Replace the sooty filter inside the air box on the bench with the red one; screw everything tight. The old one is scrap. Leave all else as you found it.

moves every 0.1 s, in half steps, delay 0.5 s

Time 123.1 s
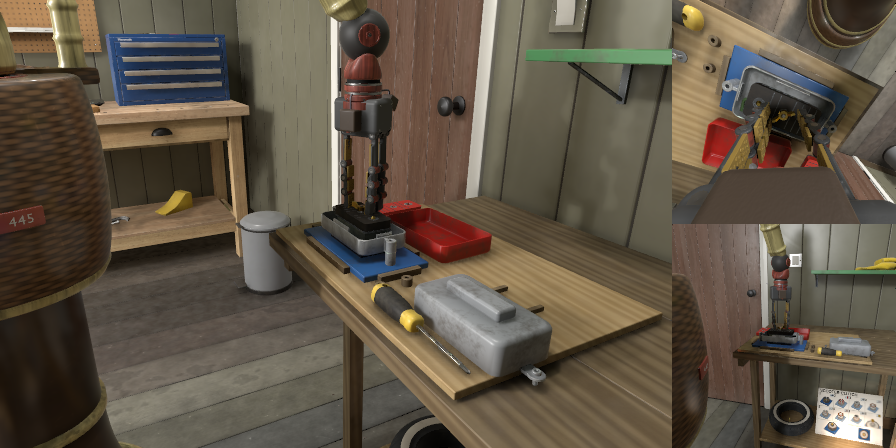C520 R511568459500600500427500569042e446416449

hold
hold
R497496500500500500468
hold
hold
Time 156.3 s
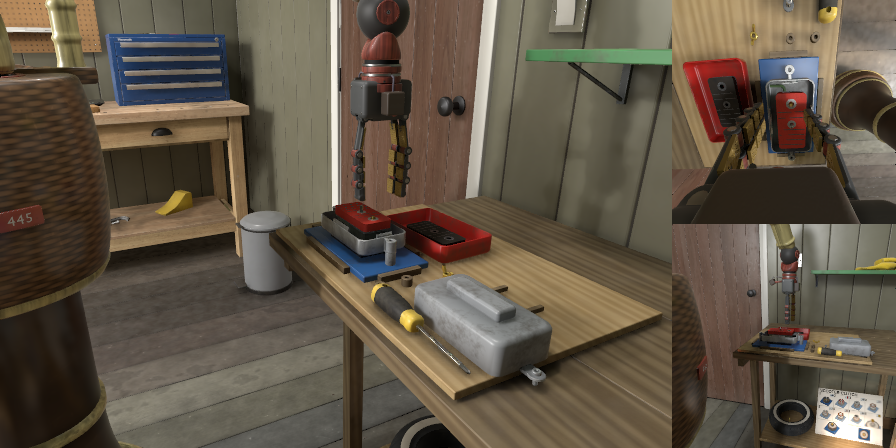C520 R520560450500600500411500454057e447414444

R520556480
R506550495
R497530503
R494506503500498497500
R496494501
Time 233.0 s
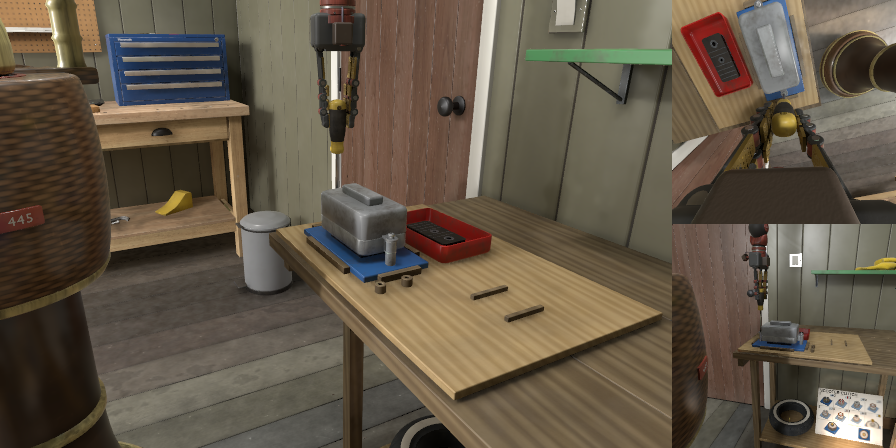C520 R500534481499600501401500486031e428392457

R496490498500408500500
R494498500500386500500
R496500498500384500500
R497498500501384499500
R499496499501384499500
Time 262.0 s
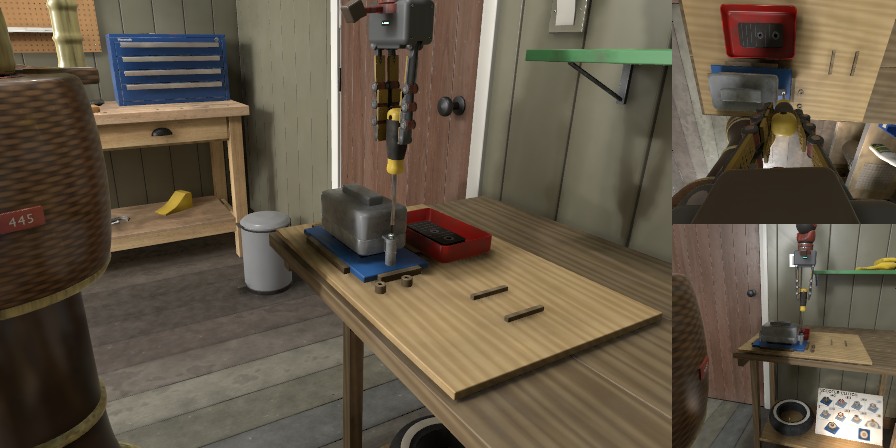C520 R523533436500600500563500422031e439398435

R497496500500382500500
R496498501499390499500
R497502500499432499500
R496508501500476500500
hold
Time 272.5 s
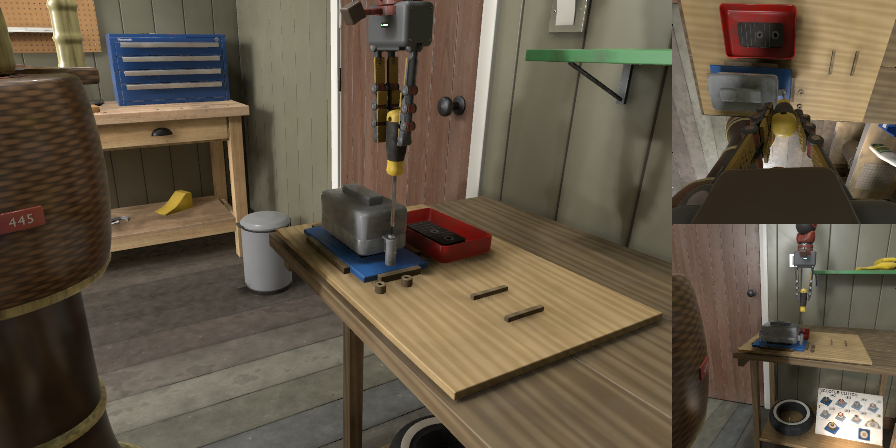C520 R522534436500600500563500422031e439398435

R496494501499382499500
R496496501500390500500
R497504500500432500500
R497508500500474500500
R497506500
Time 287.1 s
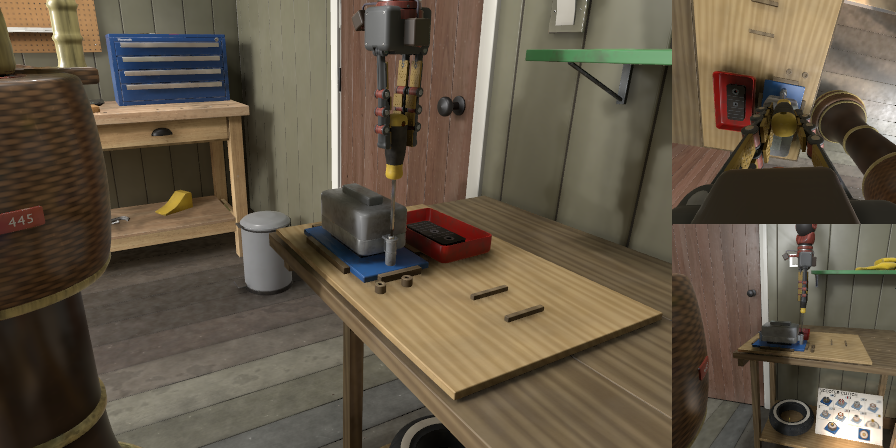C520 R522535436501600500424501435031e439399435

R502486434480512486500
R505512404477514483500
R511532389474514483500
R512544382474514483500
R512542385474514483500
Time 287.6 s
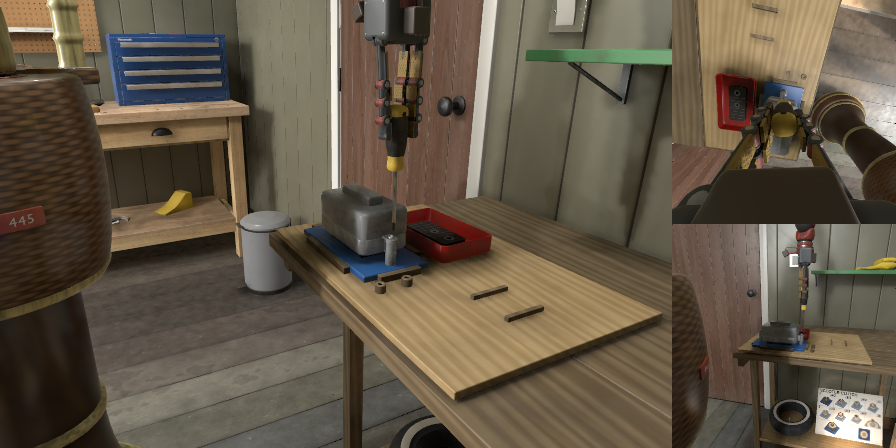C520 R522531435502600498423500436031e437396435

R509540387474514483500
R508540391474512483500
R505544412477510486500
R504548438482508489500
R502548469489504494500
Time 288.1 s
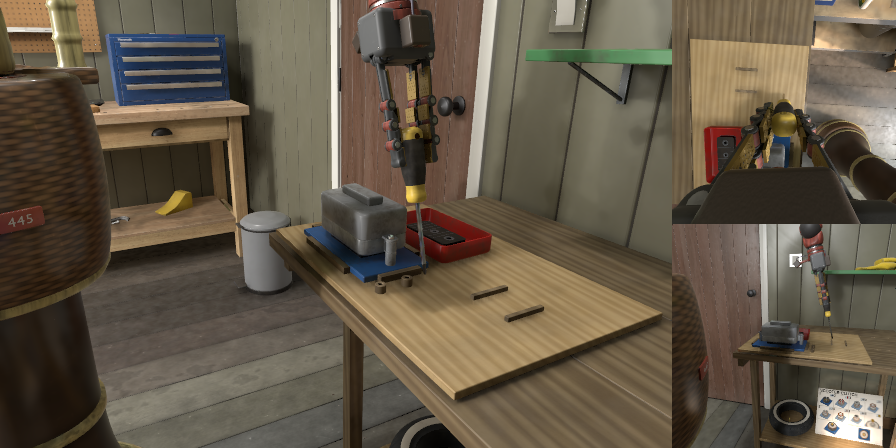C520 R525538408515596476416499447031e437398430

R498544491495500497500
R492532509501500499500
R485522522508500503500
R478524530517500507500
R478534533522500510500
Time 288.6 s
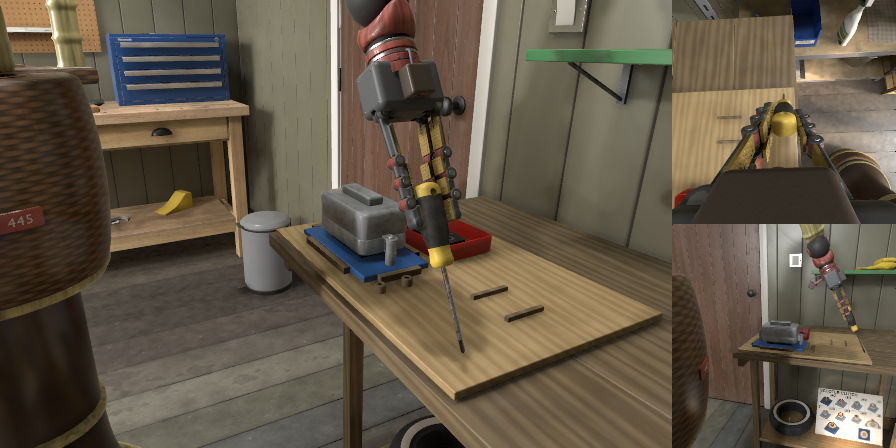C520 R527551385522588457411500455031e441410424

R481538530523500511500
R483544529522500513500
R483544526521500511500
R483544523522500510500
R486544518521500508500
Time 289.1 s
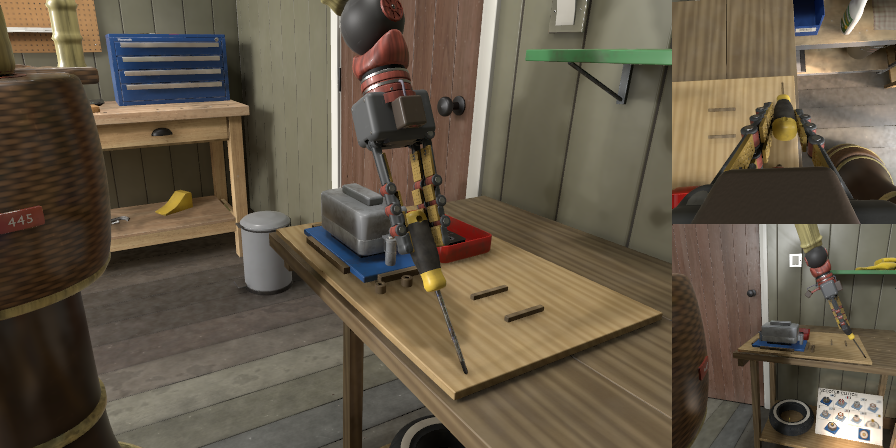C520 R525559390520590462411501455032e443416424

R489544515518498508500
R492540509518498508500
R494536508517500507500
R496532504514500506500
R496528501512500505500
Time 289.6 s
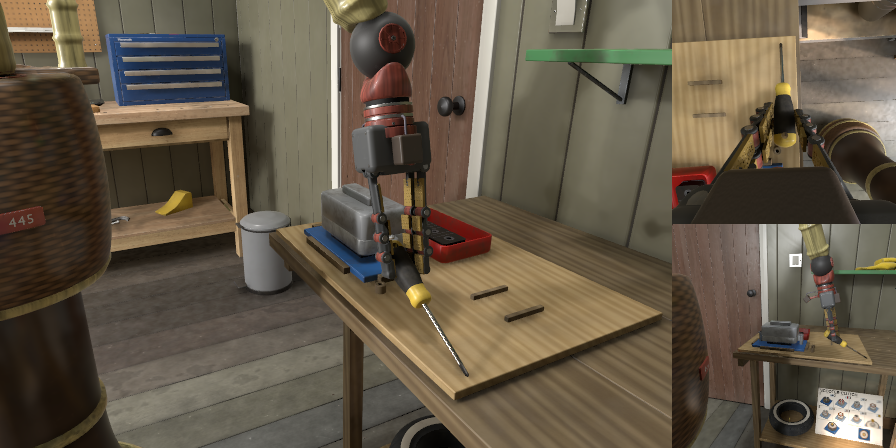C520 R521572397510598480411500455032e449420421

R496524501512500505500
R497520500510500505500
R497510500
hold
hold
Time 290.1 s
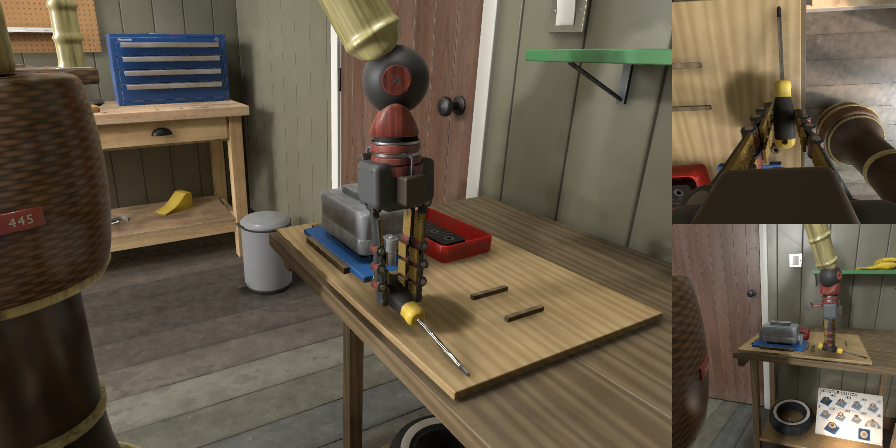C520 R520583399503600494411500454032e454429416

hold
hold
hold
hold
hold
R494498500500500500519
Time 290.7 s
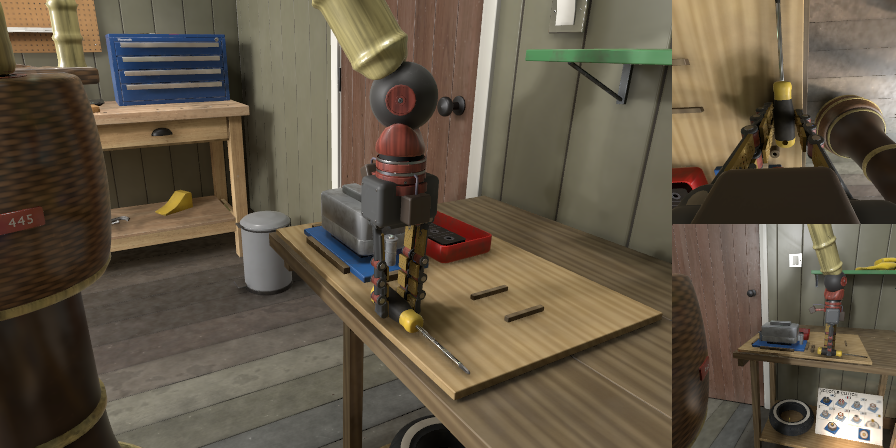C520 R520587399500600500411500454031e456434413

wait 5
R500494500
hold
hold
hold
hold
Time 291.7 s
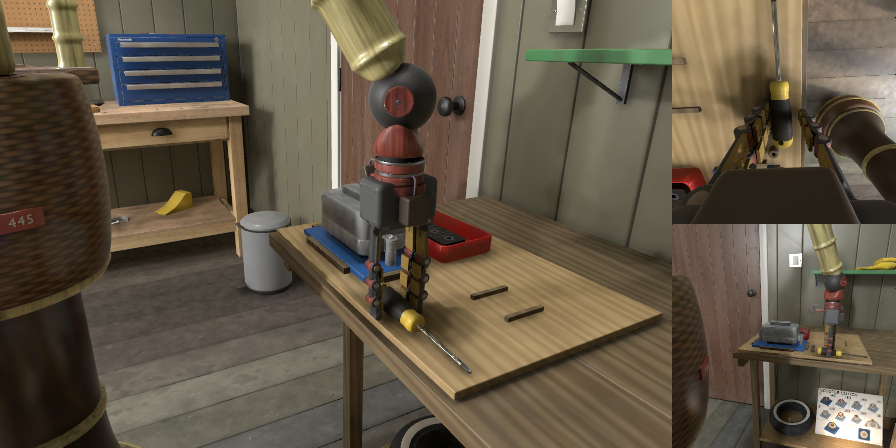C520 R520587399500600500411500454048e456434413

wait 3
R497464500
R497432500
R495402497
R482396495
R471394486
R459404478
R455418476
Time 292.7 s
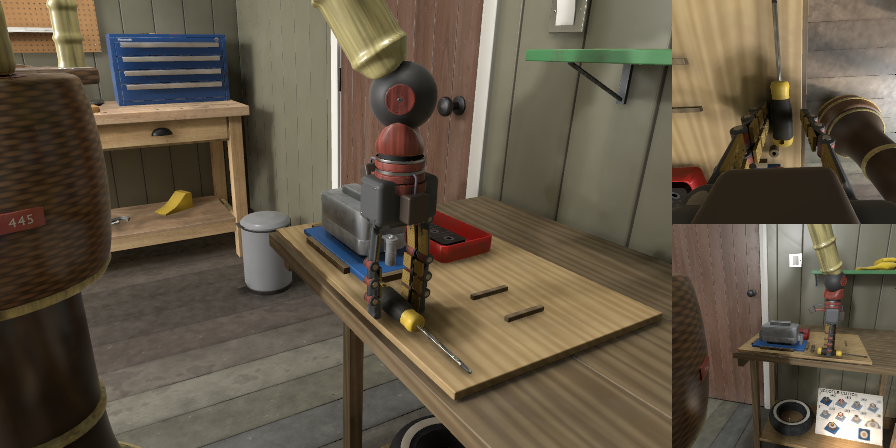C520 R520585399500600500411500454051e455433413

R457430479
R464446481
R471458486
R482476492
hold
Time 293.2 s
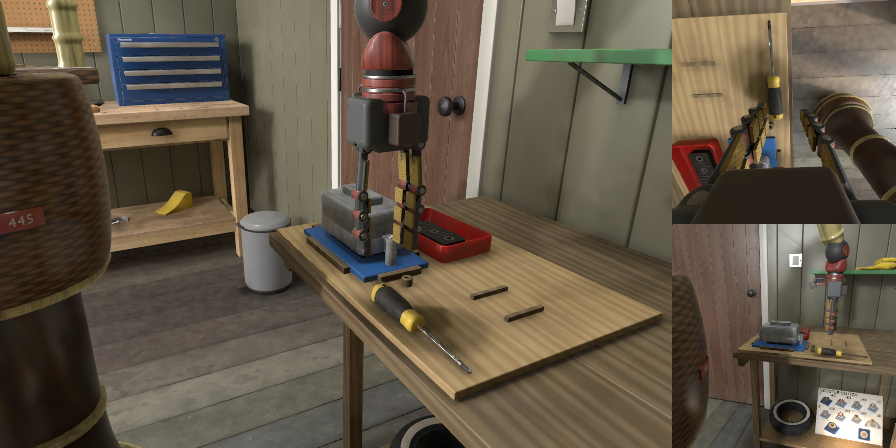C520 R515560396501600500411501454051e445411413

hold
hold
hold
hold
hold
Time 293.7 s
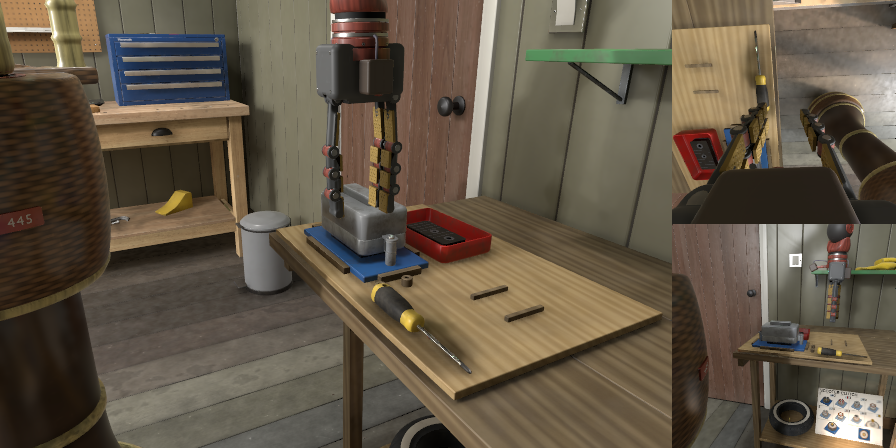C520 R507547392501600500411501454051e437400412

hold
hold
hold
hold
hold
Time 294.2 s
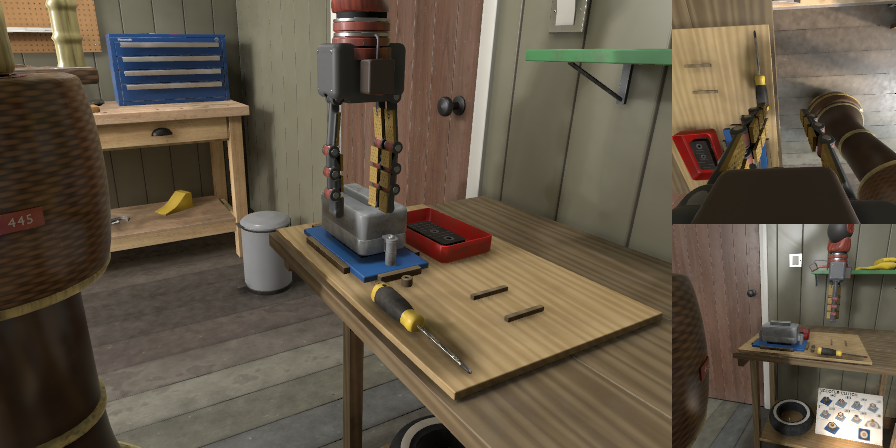C520 R507547392500600500411500454051e437400412

hold
hold
hold
hold
hold
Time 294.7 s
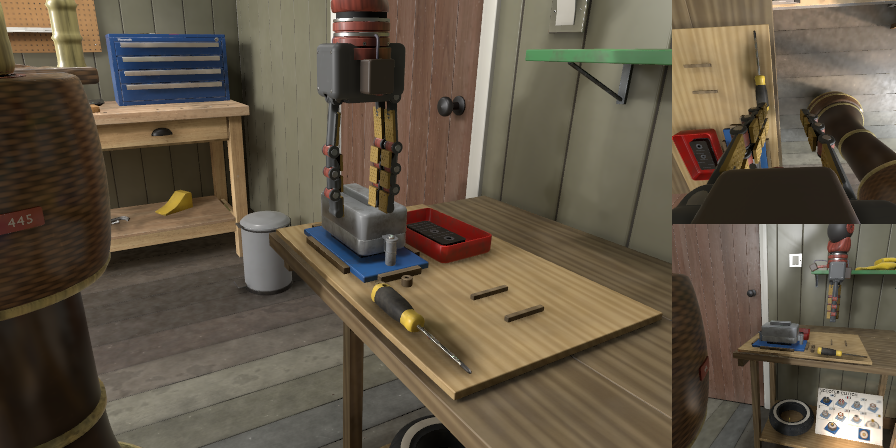C520 R507547392500600500411500454051e437400412

done
